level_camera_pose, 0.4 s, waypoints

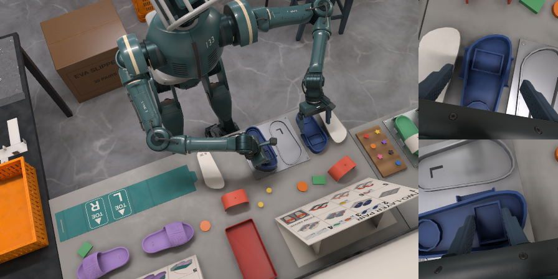R 171 1311 553, 45 88 17, 37 -1 -93, 42. L 381 1288 671, 17 89 -43, -93 0 -36, 106. Base. Camera 1364, -4 90 43, 100 4 0
R543828388545588517537499407042 L595822418517589457407500464106 B500500500

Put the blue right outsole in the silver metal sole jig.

R543828388545588517537499407036 L596827419517589458407500463106
